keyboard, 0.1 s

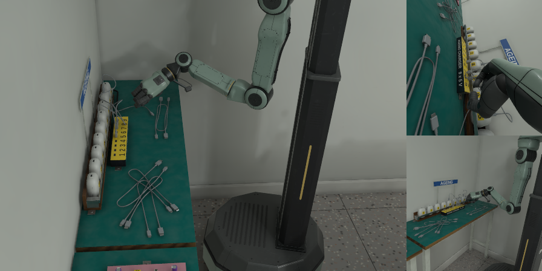R -233 1036 1743, -65 76 4, -39 -28 -88, 5, tips 22 39 129, 24 74 130, 7 52 90, -13 49 80. Base. Camera 1114, 2 56 83, 100 -4 0

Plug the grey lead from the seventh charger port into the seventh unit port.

> d4 f2 w11 k3 e3 l5
